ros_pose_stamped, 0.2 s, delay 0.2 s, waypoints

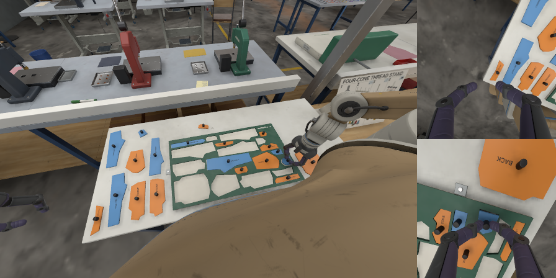R 148 -478 37, 1 -1 -100, -100 2 -1, 8, tips 0 -13 145, 0 12 146. L 330 363 184, 0 0 -100, 19 -98 0, 33, tips 0 25 146, 0 -25 147. Base. Head -28 56. Camera 79 -34 601, 49 -26 -83, -47 -88 0
right_pose: {position: {x: 0.1479, y: -0.4782, z: 0.0370}, orientation: {x: -0.699, y: 0.716, z: -0.006, w: 0.001}}
right_gripper: {position: 0.0076}
right_thumb: {thumb_x: 0.0000, thumb_y: -0.0126, thumb_z: 0.1454}
right_index: {index_x: 0.0000, index_y: 0.0116, index_z: 0.1458}
left_pose: {position: {x: 0.3301, y: 0.3632, z: 0.1835}, orientation: {x: -0.995, y: -0.095, z: -0.001, w: 0.000}}
left_gripper: {position: 0.0333}
left_thumb: {thumb_x: 0.0000, thumb_y: 0.0250, thumb_z: 0.1456}
left_index: {index_x: 0.0000, index_y: -0.0249, index_z: 0.1467}
base: {forward: 0.0000, left: 0.0000, turn_left: 0.000}
head: {pan: -0.487, tilt: 0.978}

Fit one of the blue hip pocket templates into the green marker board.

right_pose: {position: {x: 0.1485, y: -0.4780, z: 0.0304}, orientation: {x: -0.698, y: 0.716, z: -0.007, w: 0.001}}
right_gripper: {position: 0.0000}
right_thumb: {thumb_x: 0.0000, thumb_y: -0.0032, thumb_z: 0.1417}
right_index: {index_x: 0.0000, index_y: -0.0032, index_z: 0.1390}
left_pose: {position: {x: 0.3302, y: 0.3640, z: 0.1833}, orientation: {x: -0.995, y: -0.095, z: -0.001, w: -0.001}}
left_thumb: {thumb_x: 0.0000, thumb_y: 0.0252, thumb_z: 0.1457}
left_index: {index_x: 0.0000, index_y: -0.0253, index_z: 0.1468}
base: {forward: 0.0003, left: 0.0007, turn_left: -0.001}
